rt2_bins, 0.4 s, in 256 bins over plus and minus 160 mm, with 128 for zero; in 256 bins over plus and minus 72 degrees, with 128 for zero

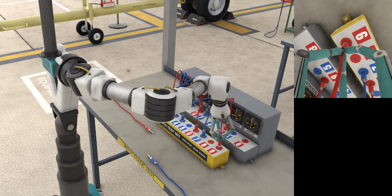R 556 -502 125, 18 0 -98, -48 87 -9, 3, tips 0 -8 199, 8 4 199, -6 3 199. Base. Camera -408 -1311 1020, 49 72 -49, 83 -56 1

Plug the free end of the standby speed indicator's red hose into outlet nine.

0 128 129 114 128 128 128 179 128 134 124 121 124 122 135 124 122 128 128 128
